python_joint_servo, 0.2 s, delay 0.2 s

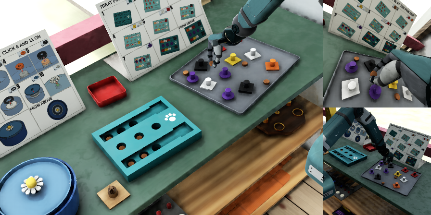R joints 1 46 100 -4 19, 686 12 887, 6 20 -98, 96 -28 0, 8, tips 15 29 124, 16 61 126, 7 44 71. Torso joints 663. Camera -222 764 1785, 63 -36 -68, -57 -82 -9
arm.servo_j([0.021, 0.794, 1.742, -0.072, 0.337])
arm.gripper.move(0.008)
arm.move_thumb(0.015, 0.029, 0.124)
arm.move_index(0.016, 0.061, 0.126)
arm.move_middle(0.007, 0.044, 0.071)
torso.move(0.663)

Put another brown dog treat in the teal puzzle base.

arm.servo_j([-0.128, 0.733, 1.836, -0.105, 0.337])
arm.gripper.move(0.000)
arm.move_thumb(0.015, 0.033, 0.124)
arm.move_index(0.016, 0.057, 0.125)
arm.move_middle(0.007, 0.044, 0.070)
